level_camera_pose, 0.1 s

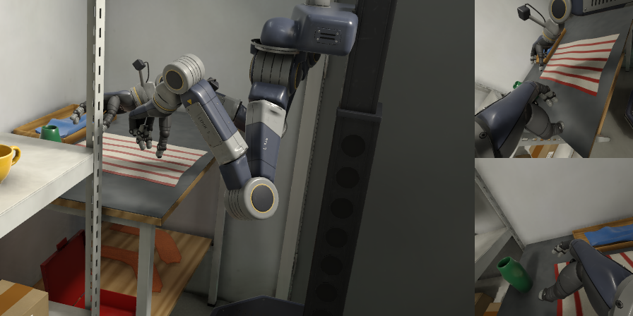R -350 448 1395, -46 61 -65, -84 -5 54, 83, tips 15 -2 125, 24 96 126, 6 95 125, -10 41 66, -21 39 59. L -155 433 1210, -3 100 2, 65 4 -76, 41, tips 14 -19 124, 24 -75 126, 6 -75 125, -10 -40 66, -21 -39 60. Base. Camera 569, 3 34 94, 99 -10 0
R413612599454561435416495554083t500500500i500500500m500500500r500500500l500500500 L461608552497600502565504424041t500500500i500500500m500500500r500500500l500500500 B500500500

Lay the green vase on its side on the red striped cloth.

R411615591451550429418500557083 L464609545500600500558500419043t500501500i500499500m500499500l501500500
